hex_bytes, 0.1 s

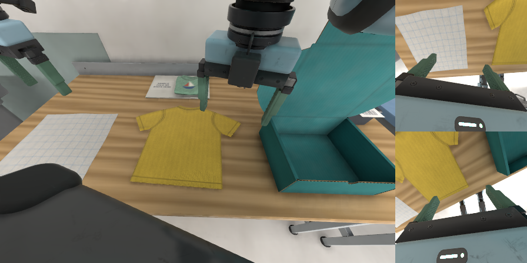R 69 176 202, 0 100 0, 94 0 -34, 110. L -363 176 296, 0 100 0, 94 0 -34, 110. Base. Head 20 50. Camera 401, 0 77 64, 100 0 0

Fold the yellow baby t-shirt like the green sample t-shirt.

8008008008008008000008047F78067F3805800000800800800800800
